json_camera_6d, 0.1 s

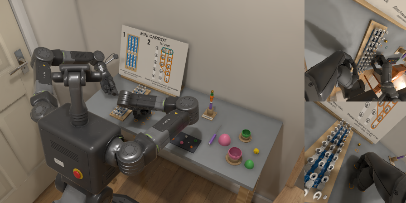R -57 76 1582, 3 75 66, 68 -50 53, 4, tips 17 33 107, 18 61 108, 7 43 74, -10 40 66, -22 39 59. L -197 -50 1616, 41 64 -64, -16 -65 -75, 0, tips 18 -40 105, 20 -51 108, 6 -44 68, -10 -42 60, -22 -40 55. Base. Camera 1132, -5 -73 -69
{"right": {"position": [-0.057, 0.076, 1.582], "rotation": [-0.733, -0.434, 0.524, 0.680, -0.505, 0.532], "gripper": 0.004, "thumb": [0.017, 0.033, 0.107], "index": [0.018, 0.061, 0.108], "middle": [0.007, 0.043, 0.074], "ring": [-0.010, 0.040, 0.066], "little": [-0.022, 0.039, 0.059]}, "left": {"position": [-0.197, -0.050, 1.616], "rotation": [0.897, -0.408, 0.167, -0.156, -0.647, -0.747], "gripper": 0.000, "thumb": [0.018, -0.040, 0.105], "index": [0.020, -0.051, 0.108], "middle": [0.006, -0.044, 0.068], "ring": [-0.010, -0.042, 0.060], "little": [-0.022, -0.040, 0.055]}, "base": [0.000, 0.000, 0.000]}

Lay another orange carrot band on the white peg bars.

{"right": {"position": [-0.057, 0.077, 1.584], "rotation": [-0.733, -0.434, 0.523, 0.680, -0.494, 0.543], "gripper": 0.004, "thumb": [0.017, 0.033, 0.107], "index": [0.018, 0.061, 0.108], "middle": [0.007, 0.043, 0.073], "ring": [-0.010, 0.040, 0.066], "little": [-0.021, 0.039, 0.059]}, "left": {"position": [-0.197, -0.050, 1.616], "rotation": [0.897, -0.408, 0.167, -0.155, -0.647, -0.747], "gripper": 0.000, "thumb": [0.017, -0.041, 0.105], "index": [0.020, -0.050, 0.107], "middle": [0.006, -0.044, 0.068], "ring": [-0.010, -0.042, 0.061], "little": [-0.021, -0.040, 0.054]}, "base": [0.000, 0.000, 0.000]}
